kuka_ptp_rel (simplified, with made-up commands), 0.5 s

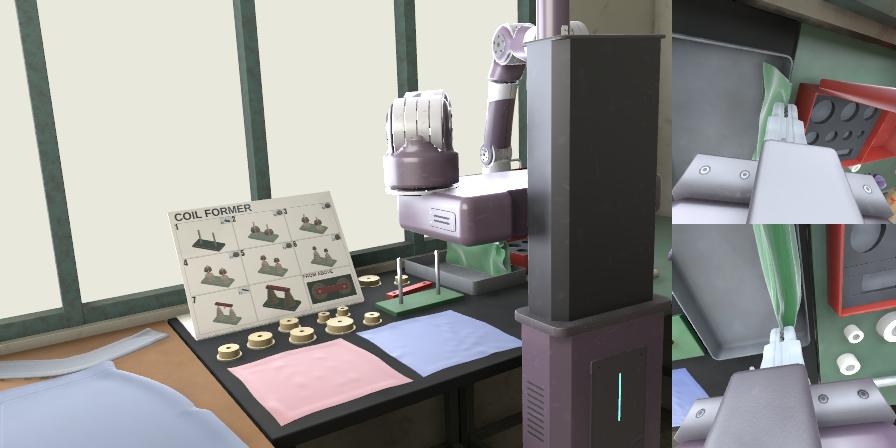R joints 8 26 43 98 -4 13 -9, 382 -239 114, 0 -1 -100, 8 -100 1, 3. L joints -36 83 3 34 15 42 33, 556 -227 113, 15 -33 -93, 8 -93 35, 2. Torso joints 785. Base. Camera -838 747 460, 90 -39 -18, -41 -91 -7

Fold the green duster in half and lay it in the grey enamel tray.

R: PTP_REL {A1 -5.64, A2 -0.72, A3 5.22, A4 -3.07, A5 -12.99, A6 -1.43, A7 18.37}
R: GRIP(6.0)
L: PTP_REL {A1 1.88, A2 -3.00, A3 3.71, A4 3.98, A5 2.93, A6 -3.40, A7 -5.14}
L: GRIP(0.0)
